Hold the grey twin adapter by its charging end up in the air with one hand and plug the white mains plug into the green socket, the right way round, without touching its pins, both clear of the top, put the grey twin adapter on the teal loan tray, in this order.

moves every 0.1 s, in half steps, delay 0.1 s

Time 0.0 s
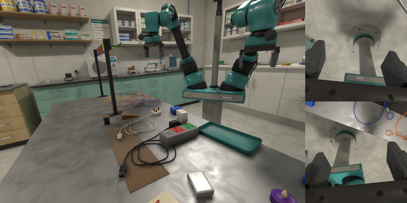C517 R503495473501600500415500553094 L605513396500600500414500552094

hold
L500500500500484500500
L500500500500458500500
L500500500500430500500
L500500500500410500500
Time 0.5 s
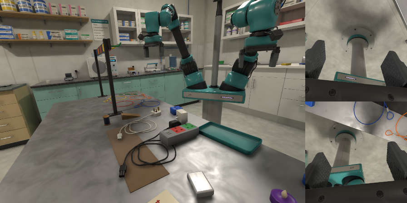C517 R503495473501600500415500553094 L605513396500600500405500532094

L500500500500398500500
L500500500500396500500
L500500500500396500500
L500500500500398500500
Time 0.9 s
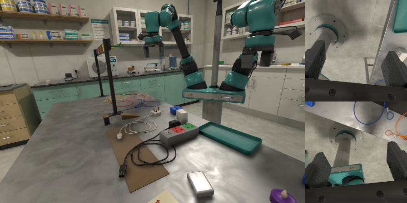C517 R503495473501600500415500553094 L605513396500600500410500457094

L500500500500408500500
L500500500500424500500
R501506496 L493504498501450502500
R501514491500502500500 L481510493501474504500
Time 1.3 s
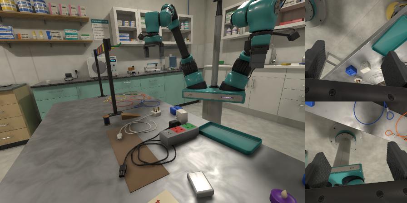C517 R503495473501600500415500553094 L605513396500600500454500411094

R501528483500506500500 L460520485502484506500
R500540473500510500500 L439530479502482508500
R500554465500510500500 L422538472503478510500
R500558460500512500500 L415540469504476511500
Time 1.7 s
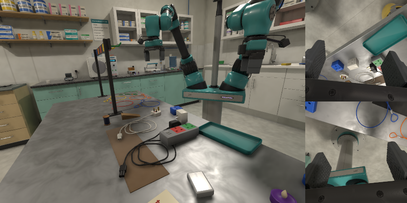C517 R503502468501600501418500557094 L595518392495600502468500405094

R502560460500512500500 L413542468504474513500
R503560461498512501500 L413542468504474513500
R502560460498512501500 L411544469504474513500
R502562460500512500500 L411544469504474513497
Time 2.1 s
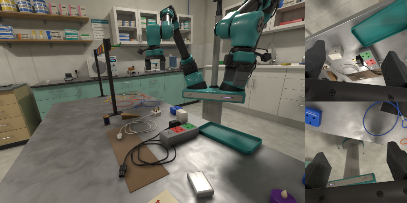C517 R503516459500600500424500564094 L575527385486599503487501401094

R502560460500512500500 L412542466502474514500
R500560460498512501494 L412542466502474514494
R502560458498512501500 L412544466500472515500
R502562460500512500494 L412544466498472513494
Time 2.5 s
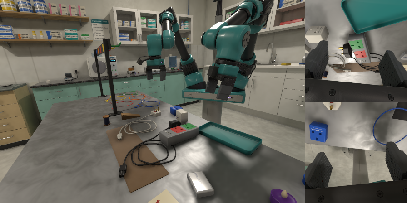C517 R504529450500600500430500571088 L556536378476597502507504400085

R502562460500512500500 L410542465498474513500
R502562460500512500496 L410542465498474513493
R502560458498512501500 L410542465496472514500
R502560460498512501496 L412542466496472514494
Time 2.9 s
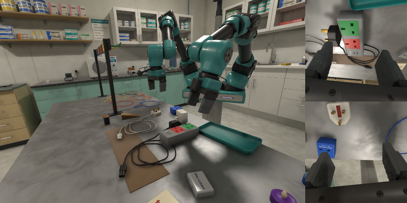C517 R504543441500600501437500578080 L536546370467594495528504404072

R503558461500510500500 L417540467498474513500
R502556464500510500500 L421540468498476513500
R499544471498508501500 L438530475497482511500
R500530481498506501500 L457520482498488507500
